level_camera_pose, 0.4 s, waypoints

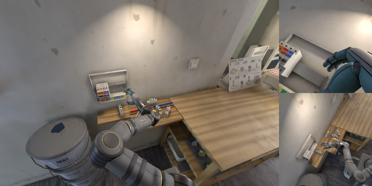R -78 465 545, -67 40 62, -16 -90 41, 58, tips 13 4 104, 17 75 105, 3 75 105. Base. Head -17 38. Camera 1527, 0 62 78, 100 0 0
R480616386433540562484410541058t500500500i500500500m500500500 B500500500 E500500

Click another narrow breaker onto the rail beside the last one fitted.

R516629388444575535473444578059 E501500
